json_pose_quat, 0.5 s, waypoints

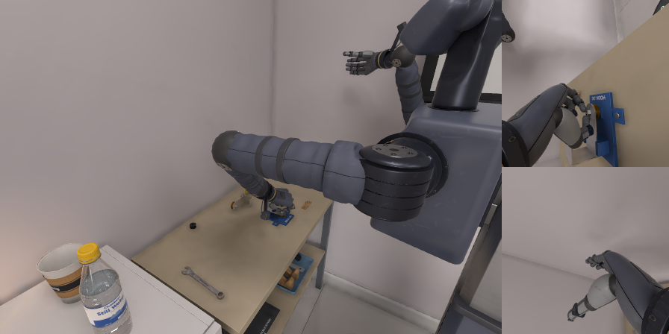R 495 -407 611, 95 30 6, 31 -91 -27, 96, tips 15 -12 123, 21 106 124, 4 106 125, -13 107 122, -28 104 102. L 516 -54 31, 41 -37 -83, 63 78 -3, 2, tips 18 -34 106, 19 -57 107, 6 -45 65, -10 -41 58, -22 -41 52. Base. Camera -45 624 603, 68 -62 -39, -67 -74 -1
{"right": {"position": [0.495, -0.407, 0.611], "rotation": [0.207, -0.684, -0.013, -0.699], "gripper": 0.096, "thumb": [0.015, -0.012, 0.123], "index": [0.021, 0.106, 0.124], "middle": [0.004, 0.106, 0.125], "ring": [-0.013, 0.107, 0.122], "little": [-0.028, 0.104, 0.102]}, "left": {"position": [0.516, -0.054, 0.031], "rotation": [0.268, 0.316, 0.903, -0.111], "gripper": 0.002, "thumb": [0.018, -0.034, 0.106], "index": [0.019, -0.057, 0.107], "middle": [0.006, -0.045, 0.065], "ring": [-0.010, -0.041, 0.058], "little": [-0.022, -0.041, 0.052]}, "base": [0.000, 0.000, 0.000]}

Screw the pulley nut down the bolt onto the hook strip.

{"right": {"position": [0.496, -0.406, 0.612], "rotation": [0.207, -0.684, -0.014, -0.700]}, "left": {"position": [0.511, -0.053, 0.029], "rotation": [0.248, 0.420, 0.862, -0.140], "gripper": 0.000, "thumb": [0.018, -0.036, 0.105], "index": [0.020, -0.053, 0.106], "middle": [0.006, -0.044, 0.065], "ring": [-0.010, -0.042, 0.057], "little": [-0.021, -0.039, 0.054]}}
